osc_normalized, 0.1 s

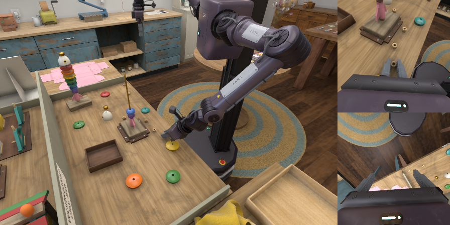R 460 -220 308, 1 -1 -100, -1 100 -1, 110. L 375 399 17, 54 -46 -71, -64 -77 1, 16. Camera 434 1018 626, -10 -78 -61, -99 12 0

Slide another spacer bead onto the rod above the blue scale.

[0.000, 0.000, 0.000, 0.000, 0.000, 0.000, -1.00, 0.000, -0.002, 0.041, 0.000, 0.000, 0.000, 0.78]
